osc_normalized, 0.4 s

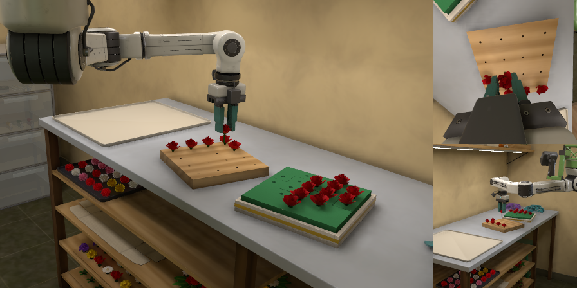R 847 73 121, 0 0 -100, -98 22 0, 29. Base. Camera 9 -755 484, 66 68 -33, 73 -69 4

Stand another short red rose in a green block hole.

[-0.153, -0.564, 0.020, -0.006, 0.004, 0.217, 0.41, 0.000, 0.000, 0.000]
